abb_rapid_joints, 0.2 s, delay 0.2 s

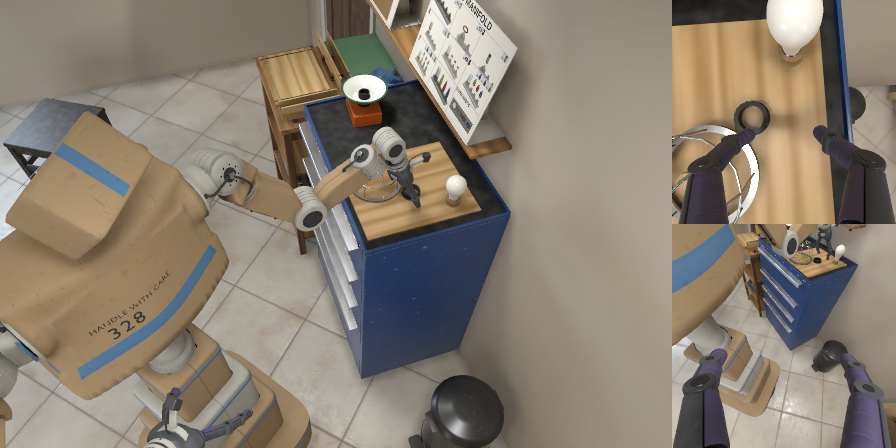R joints 82 40 -62 111 -70 31 151, 316 -72 266, -24 73 -64, 94 34 4, 126, tips 0 -74 146, 0 74 147. L joints 21 29 59 85 0 -100 78, 279 734 76, 22 28 -94, 79 -61 0, 67, tips 0 42 146, 0 -41 146. Torso joints 655. Base. Camera 713 -171 1227, -38 47 -79, 80 60 -3
T_ROB_R: MoveAbsJ [82.0,40.4,-61.8,110.9,-69.7,30.9,151.1], vmax, fine, tool0;
T_ROB_R: g_MoveTo 126.1;
T_ROB_R: Set_thumb [0.0,-74.4,146.1];
T_ROB_R: Set_index [0.0,73.6,146.7];
T_ROB_L: MoveAbsJ [21.1,29.2,59.2,85.1,0.5,-99.8,77.7], vmax, fine, tool0;
T_ROB_L: g_MoveTo 67.0;
T_ROB_L: Set_thumb [0.0,42.1,146.4];
T_ROB_L: Set_index [0.0,-41.5,146.5];
Set_torso [654.9];
Set_base [0.0,0.0,0.0];

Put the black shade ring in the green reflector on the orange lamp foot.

T_ROB_R: MoveAbsJ [81.9,40.5,-61.7,110.9,-69.7,30.9,151.0], vmax, fine, tool0;
T_ROB_L: MoveAbsJ [29.0,41.2,65.5,64.9,-10.3,-102.8,56.6], vmax, fine, tool0;
T_ROB_L: g_MoveTo 67.1;
T_ROB_L: Set_thumb [0.0,42.4,146.4];
T_ROB_L: Set_index [0.0,-41.9,146.5];
Set_base [0.0,-0.1,0.0];
